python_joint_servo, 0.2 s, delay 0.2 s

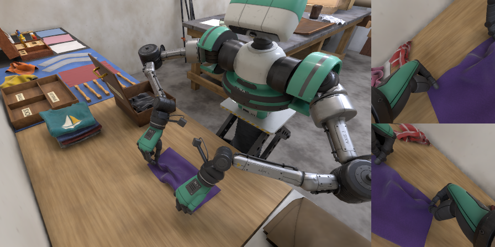R joints 85 52 -93 120 44 -63 72, 488 -93 25, -4 8 -100, 99 15 -2, 0, tips 16 41 122, 17 54 124, 6 45 63, -10 43 56, -22 42 51. L joints 62 50 -67 114 42 -66 55, 508 111 12, -5 -9 -99, -98 18 4, 0, tips 8 -56 119, 20 -33 117, 6 -46 69, -10 -40 60, -21 -40 55. Torso joints 224. Base. Camera 749 384 641, -51 -59 -63, -75 66 0
right.servo_j([1.492, 0.905, -1.632, 2.089, 0.768, -1.095, 1.255])
right.gripper.move(0.000)
right.move_thumb(0.016, 0.041, 0.122)
right.move_index(0.017, 0.054, 0.124)
right.move_middle(0.006, 0.045, 0.063)
right.move_ring(-0.010, 0.043, 0.056)
right.move_little(-0.022, 0.042, 0.051)
left.servo_j([1.075, 0.881, -1.177, 1.997, 0.738, -1.158, 0.964])
left.gripper.move(0.000)
left.move_thumb(0.008, -0.056, 0.119)
left.move_index(0.020, -0.033, 0.117)
left.move_middle(0.006, -0.046, 0.069)
left.move_ring(-0.010, -0.040, 0.060)
left.move_little(-0.021, -0.040, 0.055)
torso.move(0.224)
base.move(0.000, 0.000, 0.000)

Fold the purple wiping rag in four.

right.servo_j([1.496, 0.905, -1.628, 2.094, 0.773, -1.101, 1.255])
right.move_thumb(0.022, 0.079, 0.099)
right.move_index(0.025, 0.017, 0.099)
right.move_little(-0.021, 0.041, 0.051)
left.servo_j([1.084, 0.884, -1.168, 2.005, 0.751, -1.171, 0.962])
left.move_thumb(0.021, -0.088, 0.098)
left.move_index(0.026, -0.010, 0.098)
left.move_middle(0.006, -0.047, 0.066)
left.move_ring(-0.009, -0.041, 0.057)
left.move_little(-0.021, -0.041, 0.052)
